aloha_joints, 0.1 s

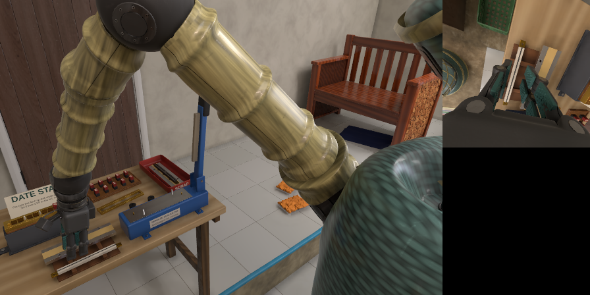R joints 139 -8 -26 115 52 -28 93, 690 -400 87, 17 -6 -98, 45 -89 13, 28. Torso joints 583. Base. Camera 415 259 695, -16 -87 -46, -98 18 0
[2.432, -0.141, -0.461, 2.001, 0.904, -0.493, 1.620, 0.25, 0.583, 0.000, 0.000, 0.000]

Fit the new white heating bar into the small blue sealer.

[2.335, -0.181, -0.531, 1.896, 0.814, -0.691, 1.725, 0.25, 0.583, 0.000, 0.000, 0.000]
